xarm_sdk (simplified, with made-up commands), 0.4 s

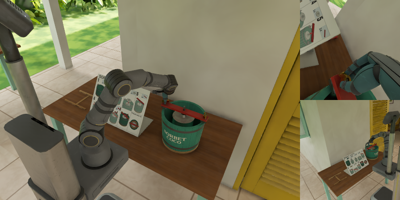R 520 -112 971, 0 -1 -100, 86 52 -1, 11, tips 13 26 104, 17 49 105, 3 50 106. Base. Camera -374 -559 1700, 69 42 -59, 53 -85 1
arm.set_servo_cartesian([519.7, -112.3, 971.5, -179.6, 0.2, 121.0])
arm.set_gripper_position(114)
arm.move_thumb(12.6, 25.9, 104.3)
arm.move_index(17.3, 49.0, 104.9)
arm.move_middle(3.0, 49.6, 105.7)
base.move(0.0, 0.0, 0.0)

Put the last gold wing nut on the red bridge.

arm.set_servo_cartesian([522.0, -112.4, 975.9, -179.6, 0.2, 121.0])
arm.set_gripper_position(211)
arm.move_thumb(12.4, 20.6, 104.7)
arm.move_index(17.5, 54.6, 105.0)
arm.move_middle(2.9, 55.1, 105.8)
base.move(0.1, 0.0, 0.0)
